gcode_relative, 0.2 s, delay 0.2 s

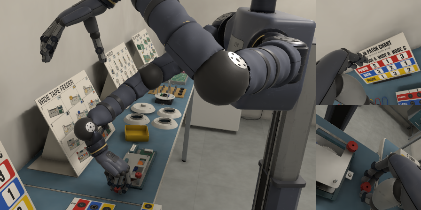R 453 39 23, 0 0 -100, -92 39 0, 13, tips 15 34 124, 24 61 125, 7 62 125, -10 43 56, -22 42 51. L 560 253 503, 0 0 -100, -100 0 0, 96, tips 15 12 123, 21 -106 124, 4 -106 125, -13 -107 122, -28 -104 102. Base. Camera 475 1068 699, -12 -93 -35, -99 10 7

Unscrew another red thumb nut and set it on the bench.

T1 G91 G1 X-0.2 Y0.0 Z-0.6 A-0.3 B-0.2 C-0.2 S0.0
T1 M100 (thumb) -0.2 -3.2 0.9
T1 M100 (index) 0.4 1.5 0.1
T1 M100 (middle) 0.0 1.5 1.0
